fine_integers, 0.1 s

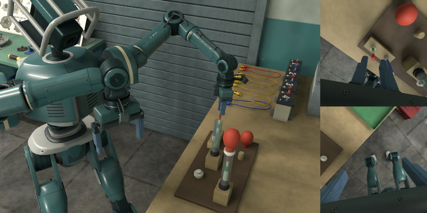R 415 31 340, 0 0 -100, 0 -100 0, 110. L 249 569 159, 0 0 -100, 86 -51 0, 24. Base. Camera 1049 -241 900, -71 45 -55, 53 85 0
41534,3129,33987,-31413,13,-7,11000,24886,56914,15948,27237,15579,14,2437,0,0,0

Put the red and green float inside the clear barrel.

41541,3148,33977,-31416,12,-5,11000,24748,56886,14449,27239,15577,13,2437,-22,5,0
